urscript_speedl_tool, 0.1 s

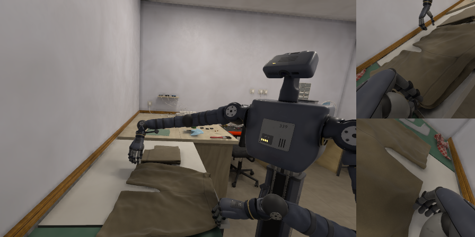R -217 474 963, 0 100 0, -11 0 -99, 54, tips 15 12 124, 21 81 125, 4 81 125, -13 82 122, -28 84 109. L 200 506 564, -21 93 30, 89 31 -33, 0, tips 11 -51 120, 21 -56 126, 4 -59 128, -13 -47 122, -28 -49 109. Base. Camera 532, 1 20 98, 100 -6 0

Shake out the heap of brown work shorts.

speedl(in_tool([-0.001, -0.006, 0.031, -0.01, 0.00, -0.04]), a=5) # right
rq_move(111) # right
set_thumb([0.000, 0.000, 0.000]) # right
set_index([0.000, 0.000, 0.000]) # right
set_middle([0.000, 0.000, 0.000]) # right
set_ring([0.000, 0.000, 0.000]) # right
set_little([0.000, 0.000, 0.000]) # right
speedl(in_tool([0.000, 0.000, 0.000, 0.00, 0.00, 0.00]), a=5) # left
rq_move(255) # left
set_thumb([0.000, 0.000, 0.000]) # left
set_index([0.000, 0.000, 0.000]) # left
set_middle([0.000, 0.000, 0.000]) # left
set_ring([0.000, 0.000, 0.000]) # left
set_little([0.000, 0.000, 0.000]) # left
set_base([0.000, 0.000, 0.00])
